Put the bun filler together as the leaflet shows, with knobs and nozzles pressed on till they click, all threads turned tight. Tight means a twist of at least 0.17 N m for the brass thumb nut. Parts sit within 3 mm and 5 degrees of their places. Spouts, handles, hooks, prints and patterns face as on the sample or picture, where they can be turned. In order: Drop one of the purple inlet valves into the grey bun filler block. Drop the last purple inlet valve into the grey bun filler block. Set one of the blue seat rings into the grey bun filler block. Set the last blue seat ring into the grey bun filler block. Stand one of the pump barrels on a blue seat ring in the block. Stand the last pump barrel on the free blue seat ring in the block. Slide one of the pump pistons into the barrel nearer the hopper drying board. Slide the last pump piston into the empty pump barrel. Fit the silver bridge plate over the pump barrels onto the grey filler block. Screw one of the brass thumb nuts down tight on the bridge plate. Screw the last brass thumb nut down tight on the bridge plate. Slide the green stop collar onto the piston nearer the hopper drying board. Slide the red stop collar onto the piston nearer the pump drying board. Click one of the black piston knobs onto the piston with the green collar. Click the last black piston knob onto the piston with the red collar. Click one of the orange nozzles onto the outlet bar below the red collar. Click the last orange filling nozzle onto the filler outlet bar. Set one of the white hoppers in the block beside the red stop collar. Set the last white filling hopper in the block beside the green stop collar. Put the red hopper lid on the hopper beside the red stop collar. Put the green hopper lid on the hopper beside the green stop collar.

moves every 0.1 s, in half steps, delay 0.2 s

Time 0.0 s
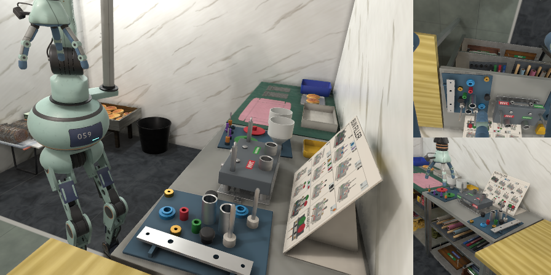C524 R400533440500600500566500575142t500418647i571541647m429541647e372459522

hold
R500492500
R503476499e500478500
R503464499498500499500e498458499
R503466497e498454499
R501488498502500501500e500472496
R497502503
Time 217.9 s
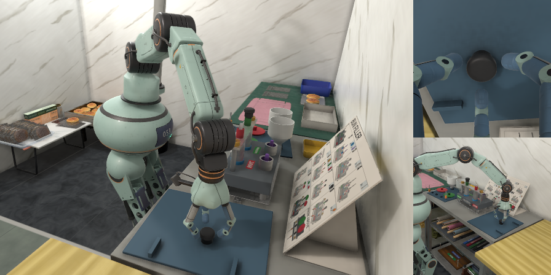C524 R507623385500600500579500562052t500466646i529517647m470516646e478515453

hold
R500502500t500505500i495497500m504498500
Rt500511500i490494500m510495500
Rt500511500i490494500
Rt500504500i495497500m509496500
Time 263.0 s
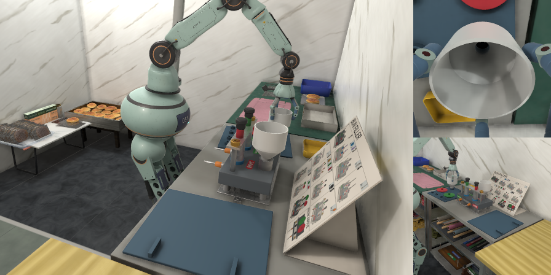C524 R591602558500600500579500562097t500444647i549528647m451528647e526483566

R489444472
R480442444500502500500t500510500i485492499m515492499
R472448419
R470452408i486492499m514493499
R470456408499502502500i486493499
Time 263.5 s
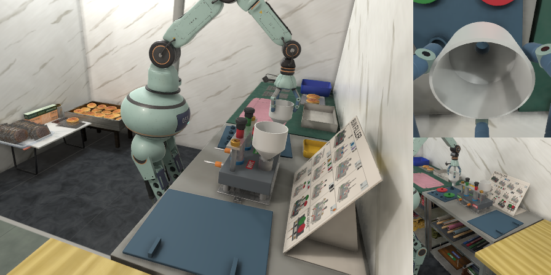C524 R586587544500600500579500561097t500443647i549528647m451528647e518475561

R469456405
R469456405500502500500
R470458408500502500500
R468460409
R469458405497502501500
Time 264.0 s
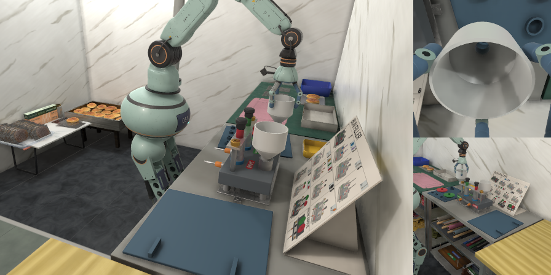C524 R578577520500600500580500560098t500443647i549528647m451528647e510471552

R469460405498504499500
R468470403t500509500
R467480400499502502500
R468492403499502502500
R470500408
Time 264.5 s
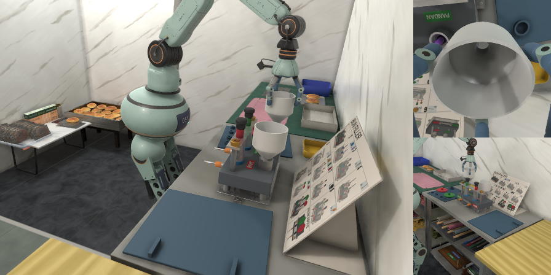C524 R569567494500600500581500558098t500443647i549528647m451528647e505471542

R475504424
R481508448
R492506476
R498502493
hold
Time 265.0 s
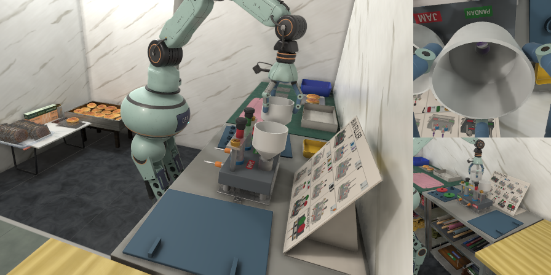C524 R563568476500600500582500558098t500443647i549528647m451528647e504476533

hold
R499514502
R499530502
R502534501
R502530501
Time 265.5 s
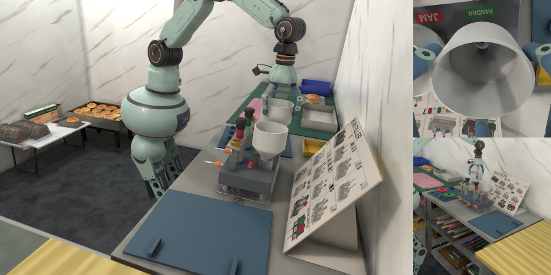C524 R563572476500600500582501558098t500443647i549528647m451528647e505477532

R499528502
R498526499
R500526500498500499500
R500524500
R500514500
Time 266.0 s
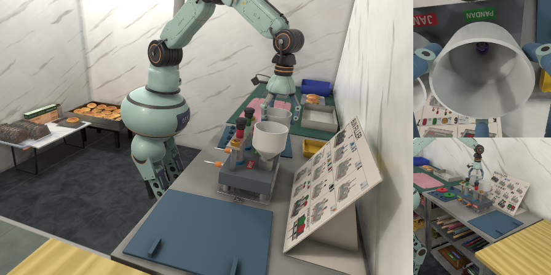C524 R563579476500600499582501558098t500443647i549528647m451528647e507479531

R500504500
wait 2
R500500500t500505500i493497500m507497500
R500498500t500501500i500500501m500500501
R500496500t500498500i502501500m498501500
R500492500t500495500i503502500m497502500
R500480500t500489500i508505500m492505500
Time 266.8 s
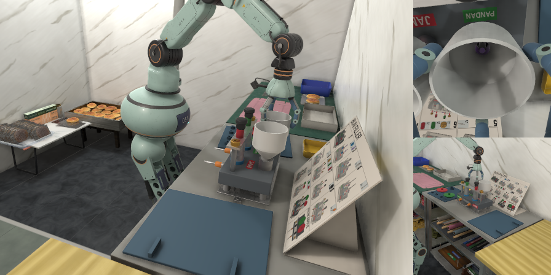C524 R563581476500600499582501558100t500443647i551529647m449529647e507479531

R500464500t500503500i496498499m503498499
R500442500t500515500i491495500m509495500
R500424506t500516499i491495499m509495499
R499434542t500510500i490494500m510494500
R500456579t500503500i490494500m510494500
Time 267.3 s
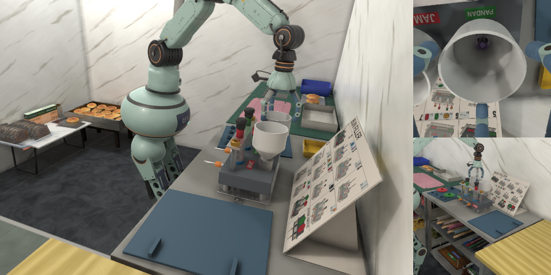C524 R563570476500600499582501558094t500447647i548528647m451528647e504475534

R502484599i490494500m510494500
R502510603t500502500i490494500m510494500
R502532599502498501500t500511500i490494500m511494500
R501544594t500512500i490494500m511494500
R501554590502498501500t500512500i490494500m510494500
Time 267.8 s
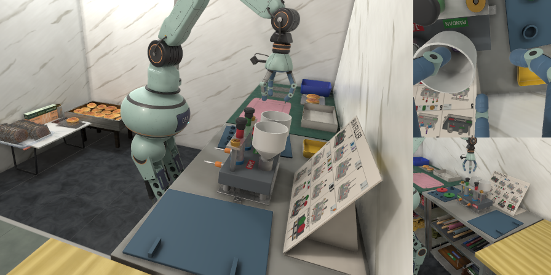C524 R563565500500600498582501558069t500453647i535520647m465520647e499465548

R501558588t500513500i496497500m505497500
R501560588502498501500t500506500i496498500m504498500
R501562588t500506500i498499500
R501562588501498498500t500504498i493496498m507496498
R500560585501498498500t500501500i499500500m501499500
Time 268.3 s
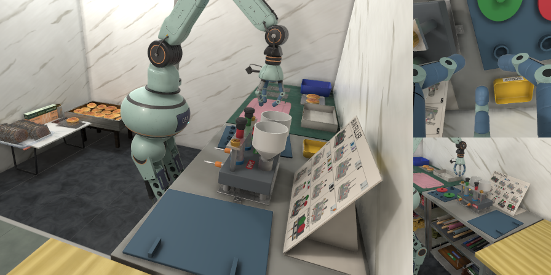C524 R564582527499600499580501559041t500471647i525514647m476514647e503465555

R499562587t500501500
R501564584502498501500i502501501
R501566584
R502566582501498498500m499501500
R500566579501498498500
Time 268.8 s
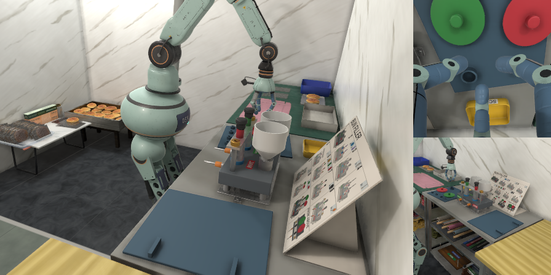C524 R564598548499600499579501561037t500473647i523514647m477513647e511470562

R499564572
R500554558
R502538541
R501518520
hold
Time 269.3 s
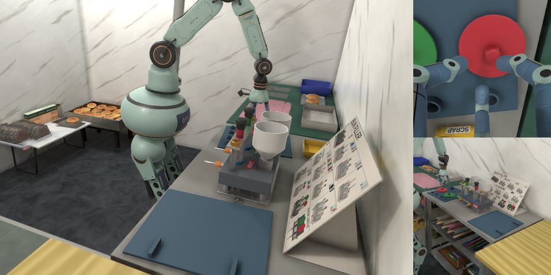C524 R564615567500600499579501561038t500473647i523514647m477514647e521477570

hold
hold
R500518500
R502534501
R503536499
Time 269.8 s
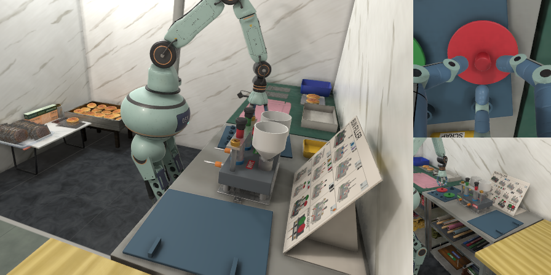C524 R564618569500600499579500561038t500473647i523514647m477514647e523479570

R503530499
R500516500
hold
hold
R500500500
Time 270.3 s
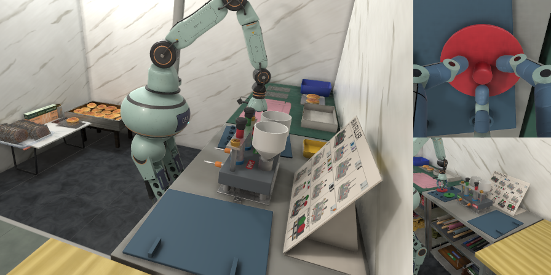C524 R565624569500600499579500561038t500473647i523514647m477514647e527483570

Rt500506500i495497500m505497500
R502502501t500503499i498499499m502499499
Rt500506498i492496497m508496497
R500502500t500505500i495497500m504497500
Rt500503501i497498501m503498501
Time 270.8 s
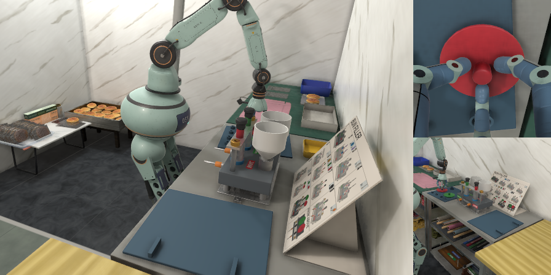C524 R565624569500600499579500561027t500478645i519511645m481511645e527483570

Rt500502501i499499501
Rt500504500i497498500m503498500
Rt500503499i496498499m504498499
R500498500t500507497i490494495m510495495
R500488500t500511495i485491492m515492492
R501474498t500512494i484491491m515491491
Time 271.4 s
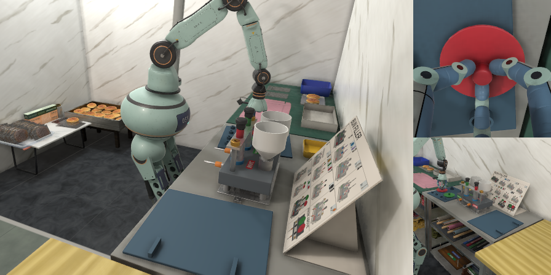C524 R565624569500600499579500561019t500483646i515509646m485509646e527483570

R500452487i485492492
R499434474m514492492
R495422456
R493418440
R494418431499498502500
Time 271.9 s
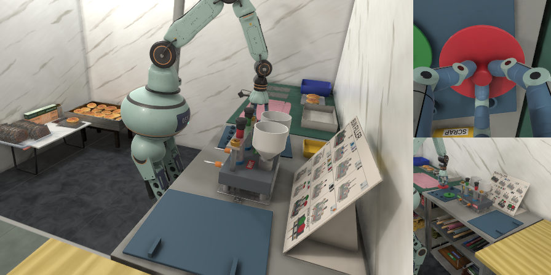C524 R565610563500600499579500561017t500484646i514508646m485508646e518474568

R495418428
R494424425
R494428419500498500500
R491436416
R493440410
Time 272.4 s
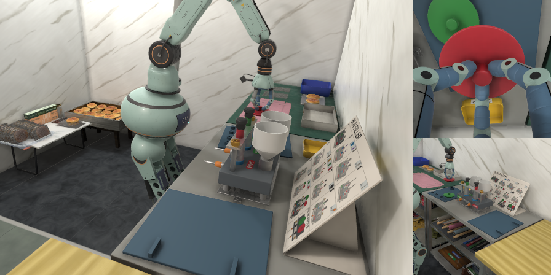C524 R562588543500600500578500563017t500484646i514508646m485508646e503464561

R492446407
R491450403
R493454405
R491454403
R492454401499498502500
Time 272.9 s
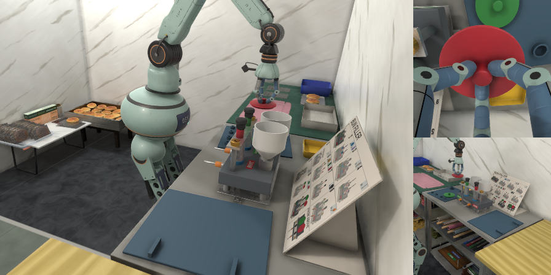C524 R560573517500600500578500563017t500484646i514508646m485508646e497462553

R491454403
R491454403498498499500
R491456403
R490462400
R492470397
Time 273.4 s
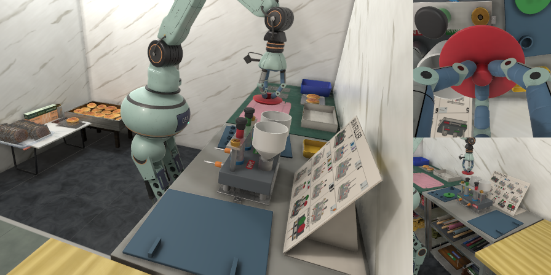C524 R557560490500600500577500564017t500484646i514508646m485508646e497466543

R490484394
R490498394
R492510397
R491520403498498499500
R491520420i486491492
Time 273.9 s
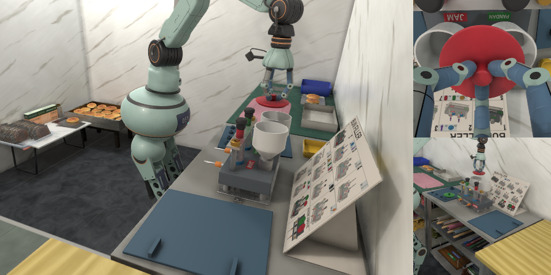C524 R555557461500600500577500564017t500484646i514508646m485508646e500477527

R494516447
R497508473
hold
hold
hold
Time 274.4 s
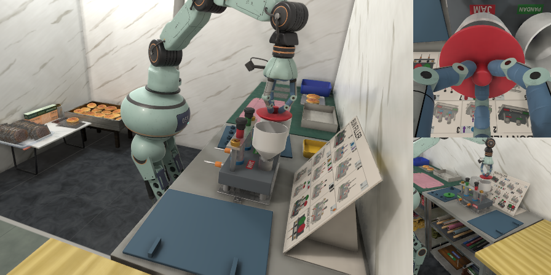C524 R553560449500600500576500565017t500484646i514508646m485508646e502486518

R499520502
R497540501
R497540501
R499532502
R501526503
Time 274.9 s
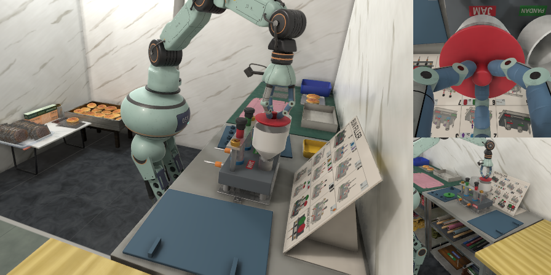C524 R553567449500600500576500565017t500484646i514508646m485508646e502487518

R502520501
R500510500
hold
R500500500
R500500500502500501500
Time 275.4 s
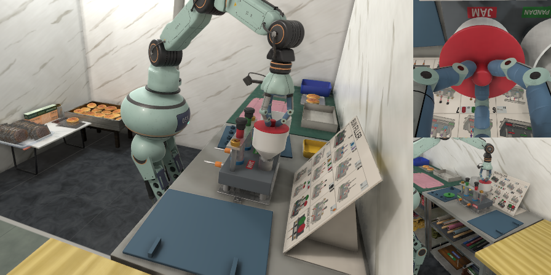C524 R553571449500600499576500565017t500484646i514508646m485508646e503487517

hold
hold
R500498500t500508496i489493494m510494495
R500496500t500503499i496498498m504498498
R500494500t500499500i501501500m499501500
R500492500t500497500i503502500m497502500
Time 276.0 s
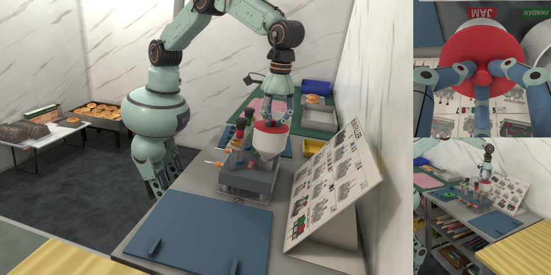C524 R553571449500600500576500565017t500484646i514508646m485508646e503488517

R500482500t500495500i504502500m496502500
R500468504t500491500i508504500m493504500
R500452523
R499444549i505503501
R497456576m498501501
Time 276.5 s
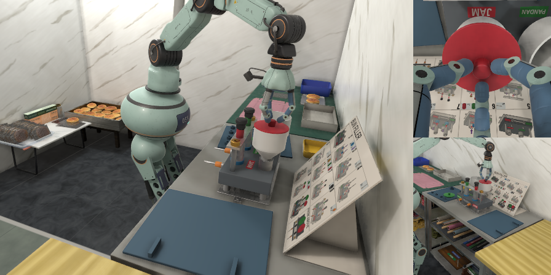C524 R553566450500600500576500564031t500476646i520511646m480512646e502484519

R495472594
R495492605500502500500t500500501
R495508605
R498520604
R496528601
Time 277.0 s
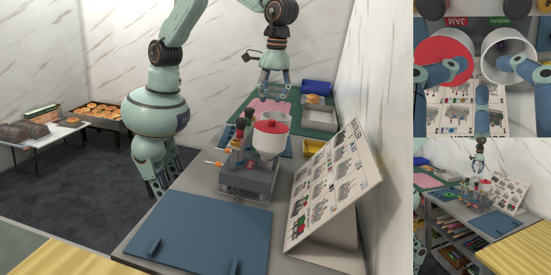C524 R552558477500600499577500564038t500473647i524513647m476513647e496468537

R496532603502502501500
R497532599
R498538597
R497546595
R496558584
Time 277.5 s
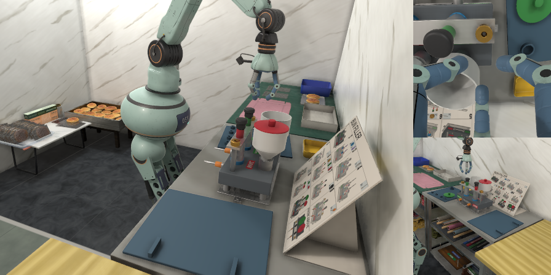C524 R551568505500600499578501563038t500473647i524514647m476513647e492461551

R497570576502502501500
R498584563
R498592552
R498594546
R499594542500502500500
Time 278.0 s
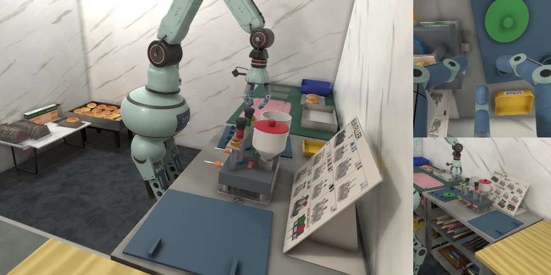C524 R551586523499600500578501562038t500473647i524514647m476513647e499463554

R499596542
R498592540
R497572531
R499550521
R498526510
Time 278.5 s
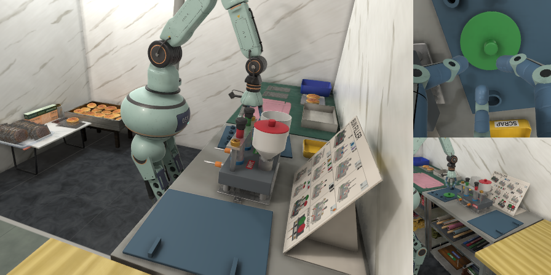C524 R550611534499600500579501562038t500473647i524514647m477513647e513474552

hold
hold
hold
hold
R502518501
R502534501
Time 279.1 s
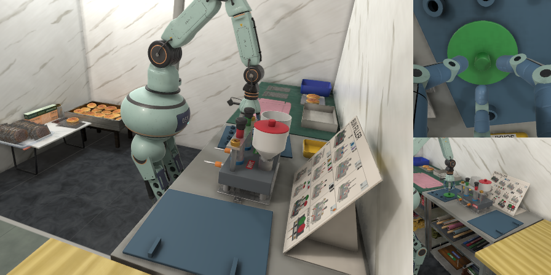C524 R550616536499600500579501562038t500473647i524514647m477513647e515475551

R503536499
R501530498
R498518499
hold
hold
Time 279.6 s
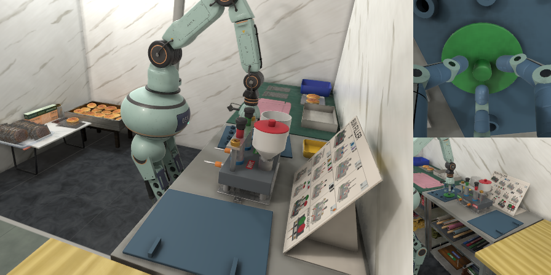C524 R550624536499600500579501562038t500473647i524514647m477513647e520481549

R502500501t500507500i494497500m506497500
R502502501t500503499i498499499m502499499
Rt500507498i492496497m508496497
Rt500506500i495497500m505497500
Rt500504501i497498501m503498501
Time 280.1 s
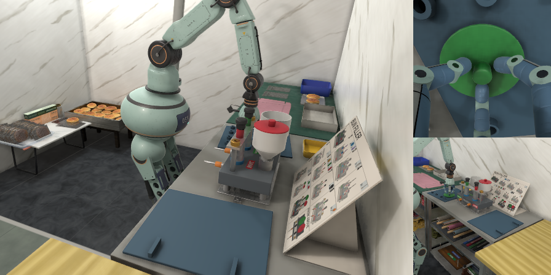C524 R551624536499600500579501562029t500478646i520512646m480511646e520481549

Rt500503501i498499501m502499501
Rt500501500
R500498500t500505497i494496497m506496497
R500488500t500510495i488493494m512493494
R501474498t500513494i484491491m516491491
R502450494
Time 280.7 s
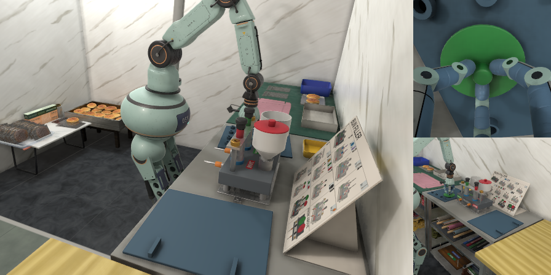C524 R551623536499600500579501562018t500483646i515509646m485509646e520481550

R502430490t500511495i486492492m514492492
R503412480
R507402470
R509400465500498500500
R510398463
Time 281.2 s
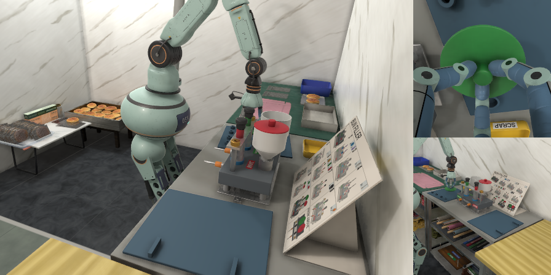C524 R551603532500600500579500562017t500484646i515509646m486508646e507469553

R510404457
R513408449
R515416437500498500500
R517422427
R518434417499498502500
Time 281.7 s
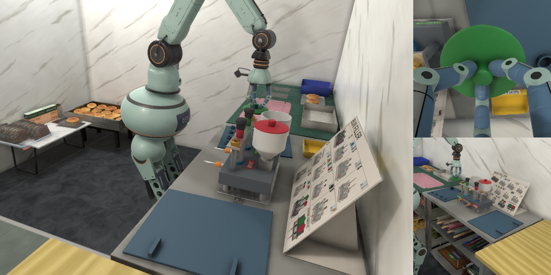C524 R554577519500600500578500563017t500484646i515509646m486508646e495461554

R520444413
R520450405
R521458403500498500500
R522474401
R522488408
